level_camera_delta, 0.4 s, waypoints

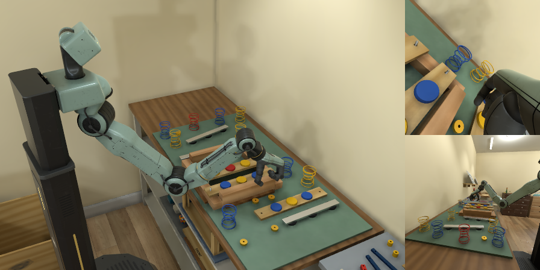R 269 1016 1278, 4 99 -13, 90 2 44, 38, tips 19 17 139, 20 96 140, 8 52 89, -13 48 79. Camera 1112, 0 52 85, 100 1 0

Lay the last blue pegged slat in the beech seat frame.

R588544457514500504499t499500499i500500500m500500500r500500500
